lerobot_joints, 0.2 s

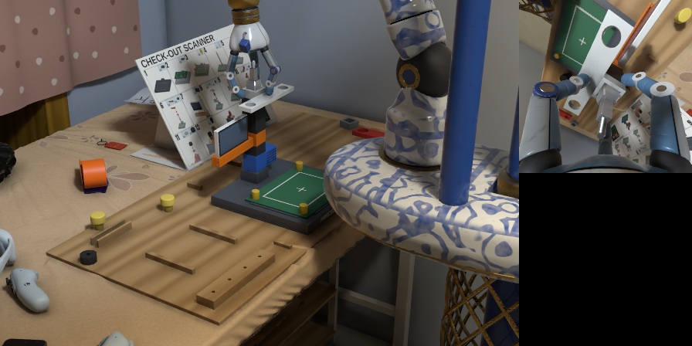R joints 16 26 10 102 -5 62 -2, 476 -63 255, -15 1 -99, 99 -4 -15, 54, tips 0 -35 147, 30 17 146, -31 18 146. Torso joints 570. Base. Camera -429 1369 829, 48 -77 -42, -85 -53 -1
{"j1.pos": 16.1, "j2.pos": 25.7, "j3.pos": 9.9, "j4.pos": 101.6, "j5.pos": -5.3, "j6.pos": 61.7, "j7.pos": -1.6, "grip.pos": 38, "thumb_x.pos": 0.0, "thumb_y.pos": -34.6, "thumb_z.pos": 146.6, "index_x.pos": 30.5, "index_y.pos": 17.2, "index_z.pos": 146.5, "middle_x.pos": -30.8, "middle_y.pos": 17.7, "middle_z.pos": 146.2, "t1.pos": 570.1, "forward.pos": 0.0, "left.pos": 0.0, "turn_left.pos": 0.0}

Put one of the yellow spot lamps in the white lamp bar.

{"j1.pos": 16.1, "j2.pos": 25.2, "j3.pos": 9.9, "j4.pos": 101.2, "j5.pos": -5.1, "j6.pos": 62.5, "j7.pos": -1.7, "grip.pos": 38, "thumb_x.pos": 0.0, "thumb_y.pos": -34.5, "thumb_z.pos": 146.7, "index_x.pos": 30.6, "index_y.pos": 17.3, "index_z.pos": 146.5, "middle_x.pos": -30.4, "middle_y.pos": 17.7, "middle_z.pos": 146.1, "t1.pos": 570.2, "forward.pos": 0.2, "left.pos": 0.0, "turn_left.pos": 0.0}
